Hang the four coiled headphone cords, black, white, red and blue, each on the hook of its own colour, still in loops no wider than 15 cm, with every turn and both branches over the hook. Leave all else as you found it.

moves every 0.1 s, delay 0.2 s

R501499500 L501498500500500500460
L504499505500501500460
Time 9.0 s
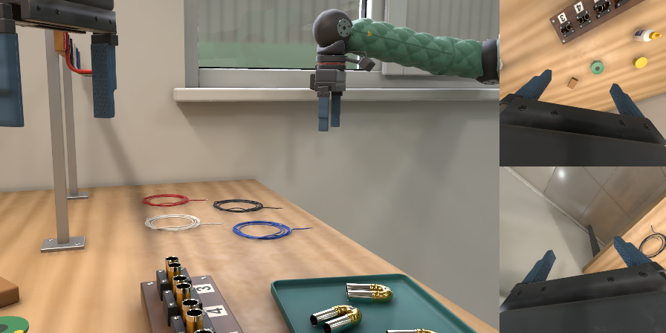C510 R546527533500600500463500407110e663486581 L457511366500600500463500407110e527462260

L510501513500502500460
L517504524500504500460
L523505533500506500500
L526506540500508500500
L528508543500508500500e483506528
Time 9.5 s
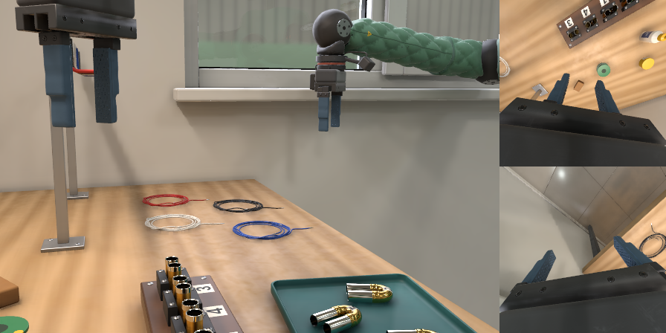C510 R546527533500600500463500407110e663486581 L462512373500600500459500409044e526463262

R502498500 L529509546500508500500e482507531
L527508546500508500500e481507535
L524509548500508500500e480509540
L521510549501507500500e481510541
L518510549501508500500e482511543
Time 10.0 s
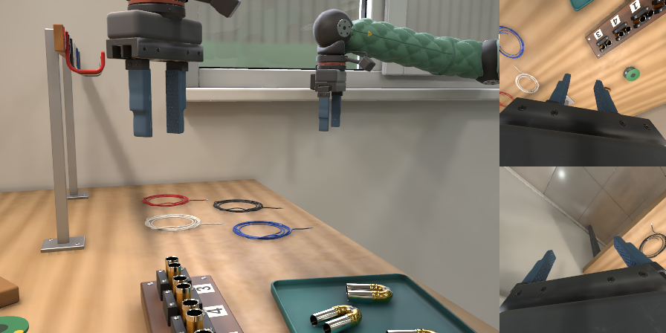C510 R547527533500600500463500407110e663486581 L476517396500600499446500416045e518466275

L515510549500511500500e482510547
L512510550500513500500e483510550
L509511551501514500500e485510550
L506512551501513500500e487511552
L504512551500513501500e488509555
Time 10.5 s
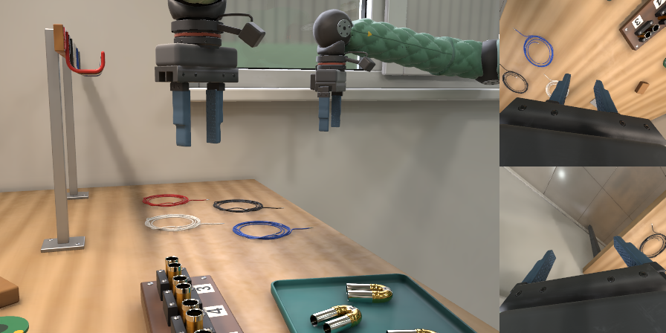C510 R547527533500600500463500407110e663486581 L483524423500600499431500428045e510470297

L502512551500512501500e490508556
L501511550501512500500e493509554
L501511550501512500500e495508556
L501512549501512501500
L501512550501512501500
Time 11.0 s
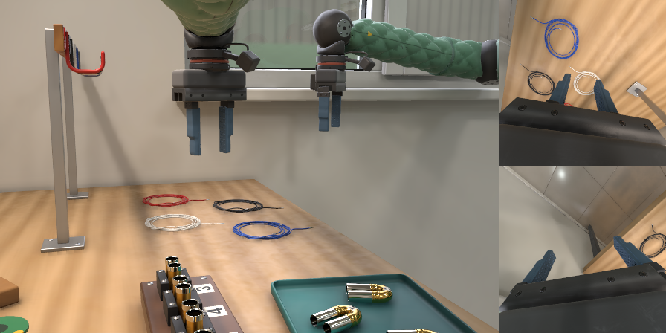C510 R547527533500600500463500407110e663486581 L485531451501600500416500446045e504474323

R500498498 L500512551501512500500
L500513545500512500500
L501516538500512501500
L501521528501509501500e506510537
L501527521
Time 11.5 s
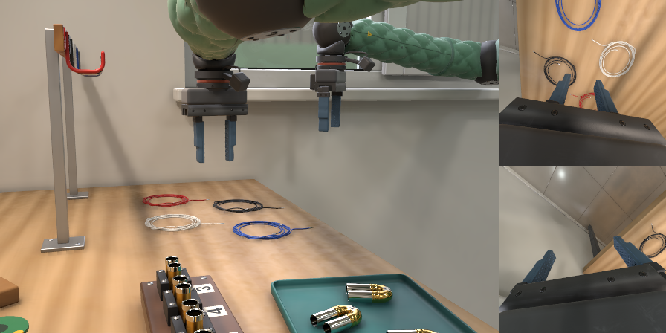C510 R547528533500600500463500407110e663486581 L485539478501600499406500466045e504477350

L501529514
L500530508
L500524503
L501518500
L501509499
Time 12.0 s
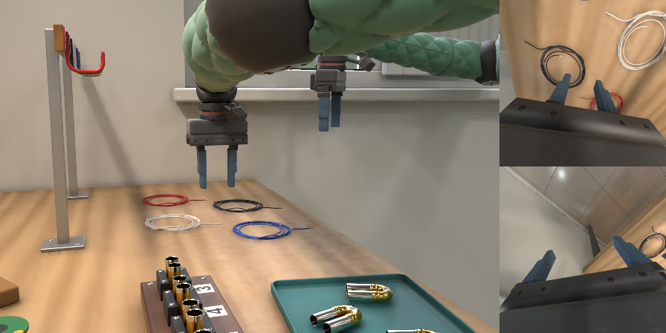C510 R547527533500600500463500407110e662486581 L485554487500600500404500471045e507484362

hold
R501498499
hold
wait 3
L501497497
hold
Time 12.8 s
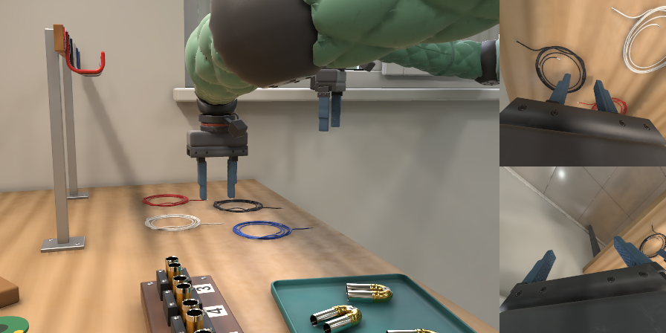C510 R547527533500600500463500407110e663486581 L485558487500600500404500471045e508487362

hold
L501498499
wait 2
L500500499
L500502499
L501504499
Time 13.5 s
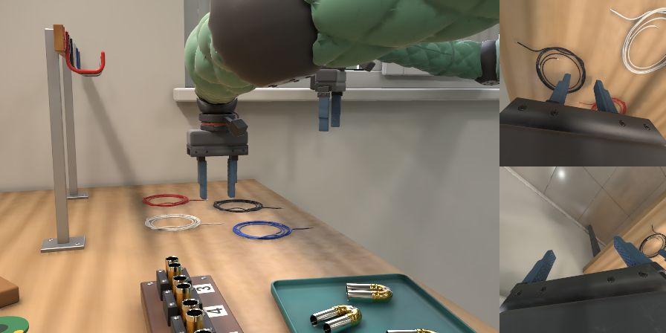C510 R547527533500600500463500407110e663486581 L485557487500600500404500471045e508487362

L501503499
L500503499
L500503499e502502509
L500503499
L500502499
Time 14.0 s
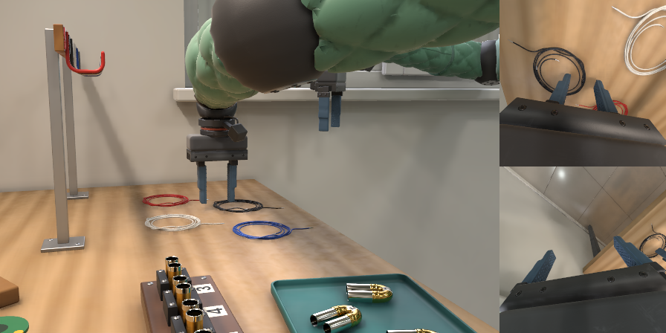C510 R547527533500600500463500407110e663486581 L485560487500600500404500471045e508488362

L501503499
L501503499
L501503499
L501503499
L501503499
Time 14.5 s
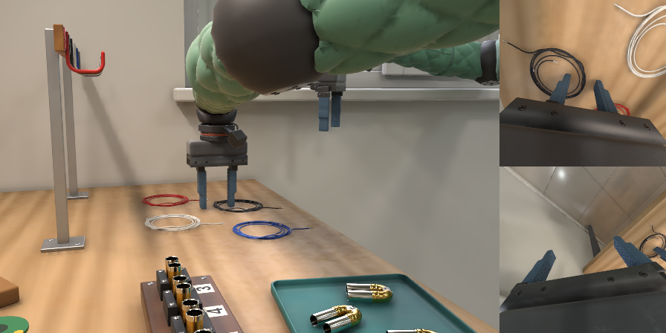C510 R547527533500600500463500407110e663486581 L485562487500600500404500471045e508488363

L501498499
hold
hold
hold
hold
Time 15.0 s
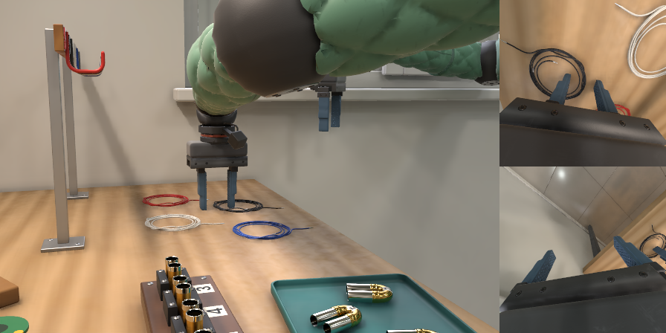C510 R547528533500600500463500407110e663486581 L485563487500600500404500471045e509489363

hold
L500498499500500500460
L500498499500500500460
L500498499500500500460
L501499499500500500461
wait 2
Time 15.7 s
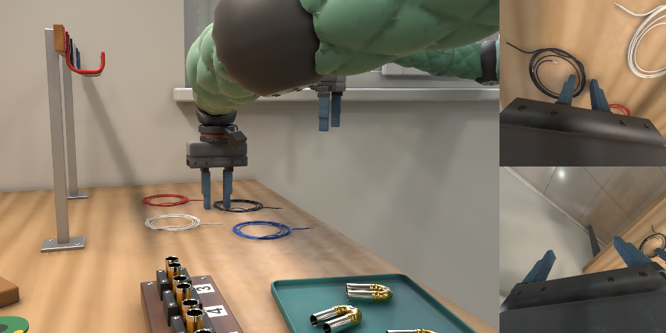C510 R547527533500600500463500407110e663486581 L485563487500600500404500471017e509489363

hold
hold
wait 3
L502488499
L504476500
L506462501
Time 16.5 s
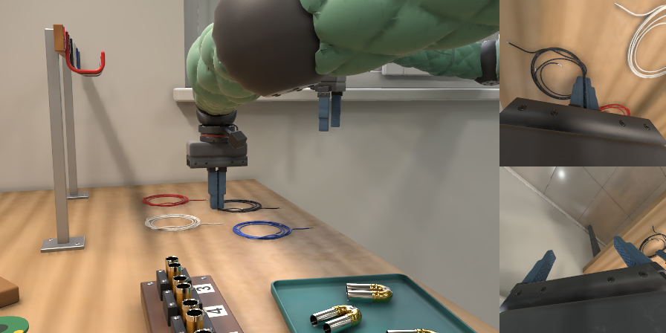C510 R547527533500600500463500407110e663486581 L485562487500600500404500471002e509489363

L507455500e497482505
L508450500e496477507
L507448500
L505448498
L502449493
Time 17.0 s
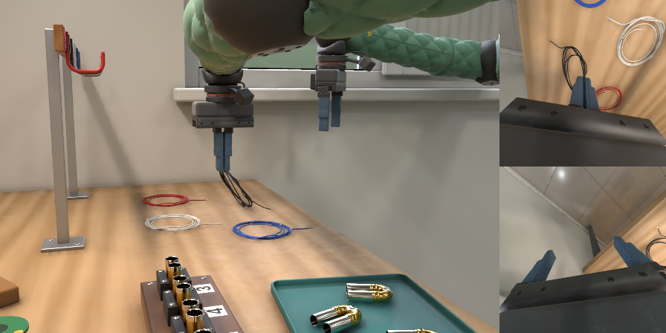C510 R547527533500600500463500407110e663486581 L488541488500600500404500471002e506480362

L496451484e496478494
L490454476
L483456469
L480460464
L478462461
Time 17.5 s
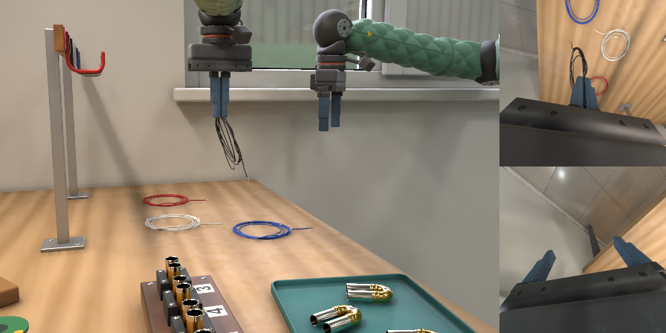C510 R547527533500600500463500407110e662486581 L486516481500600500404500471002e504467356

L478465462e498485478
L476465464e499484480
Re495500499 L473467466e499485483
L470473470e499487490
L467480475
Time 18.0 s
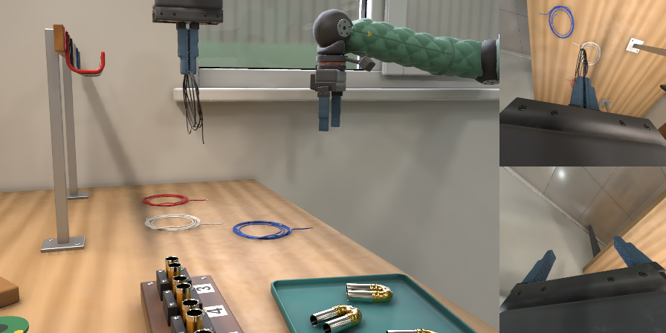C510 R547527533500600500463500407110e663486581 L473497461500600500404500471002e502458340

L467484481
L470489485
L478493490
L485495493
hold
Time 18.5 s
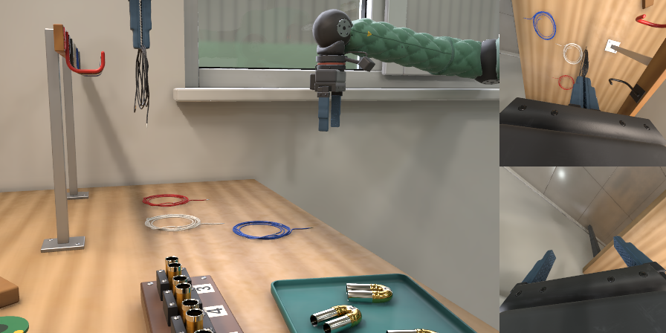C510 R547528533500600500463500407110e663486582 L456488451500600500404500471002e502452334

L499498498
hold
hold
hold
hold
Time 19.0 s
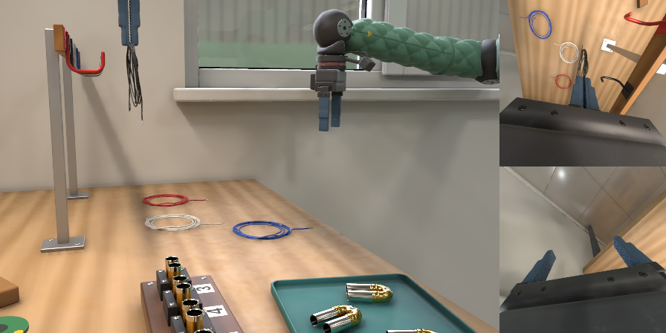C510 R547527533500600500463500407110e663486582 L453488450500600500404500471002e502452334

hold
L501499499
hold
hold
hold
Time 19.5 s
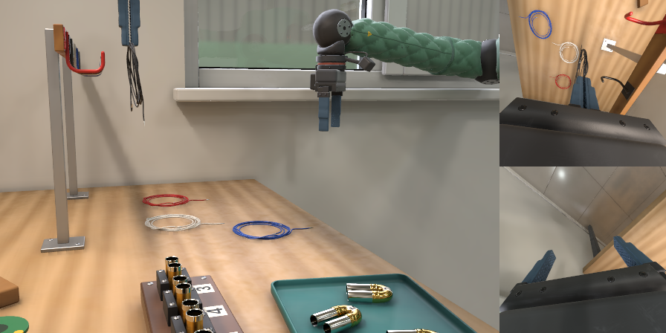C510 R547527533500600500463500407110e663486582 L453488450500600500404500471002e502452334

L492499495
L483499492500501500500
L476499490
L474500490
L475503492
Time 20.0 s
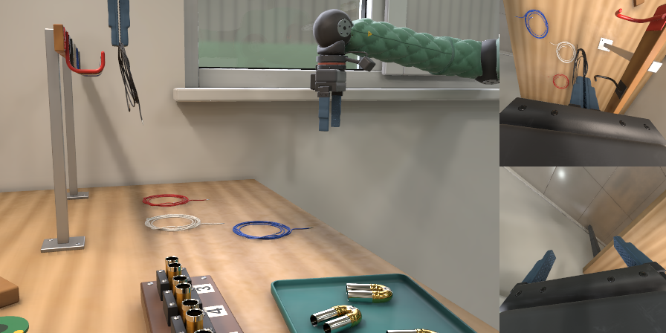C510 R547527533500600500463500407110e663486582 L448488449500600500404500472002e502452334

L479506495e500501516
Re495505498 L486512500
L493516504
L498518505
L499510504500500500514
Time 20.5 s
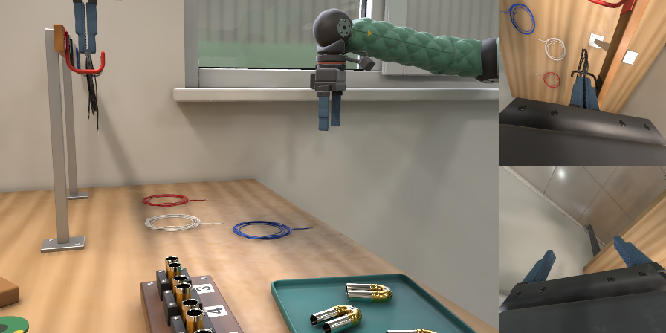C510 R547527533500600500463500407110e663485582 L437492447500600500404500472002e502452338

L500505501
L501501499
hold
hold
L501499499
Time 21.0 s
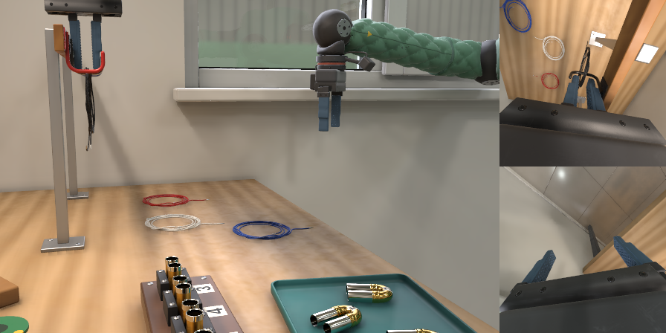C510 R547527533500600500463500407110e663486581 L437497449500600500404500472016e502455340

hold
hold
hold
hold
hold
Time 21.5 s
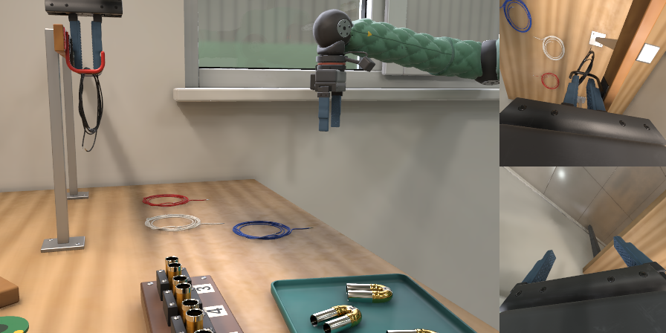C510 R547528533500600500463500407110e663486582 L437497449500600500404500472016e502455340

L501498498
hold
L501498498
hold
hold
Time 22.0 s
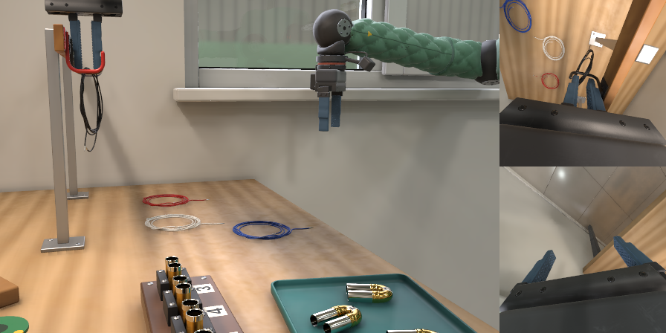C510 R547527533500600500463500407110e663486581 L437497449500600500404500472016e502455340

hold
hold
hold
L501489499501500501500
Re494504498 L502478499e500491510
